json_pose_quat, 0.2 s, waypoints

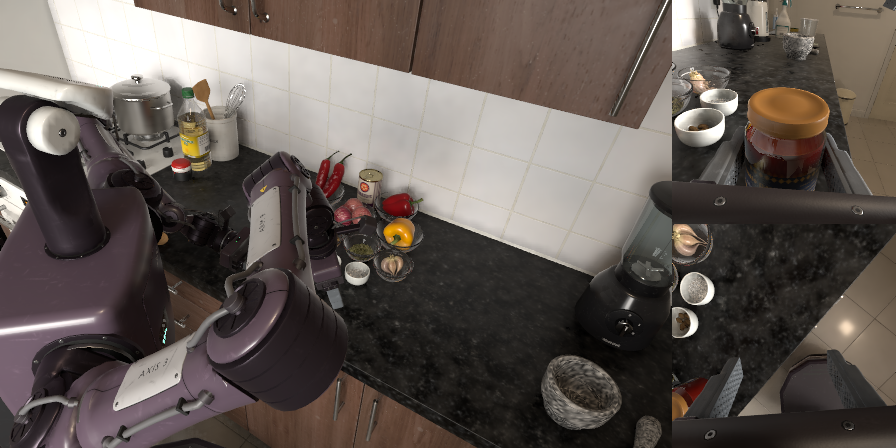R 429 35 210, 27 15 -95, 0 -99 -16, 76. L 347 247 75, 80 -58 -17, -59 -81 0, 61. Camera 267 -521 792, 22 76 -61, 97 -23 6
{"right": {"position": [0.429, 0.035, 0.210], "rotation": [0.078, -0.987, 0.011, -0.137], "gripper": 0.076}, "left": {"position": [0.347, 0.247, 0.075], "rotation": [0.199, 0.729, -0.234, 0.612], "gripper": 0.061}}

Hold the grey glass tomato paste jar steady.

{"right": {"position": [0.439, 0.049, 0.200], "rotation": [0.061, -0.989, 0.082, -0.107]}, "left": {"position": [0.379, 0.204, 0.076], "rotation": [0.210, 0.725, -0.252, 0.605], "gripper": 0.051}}
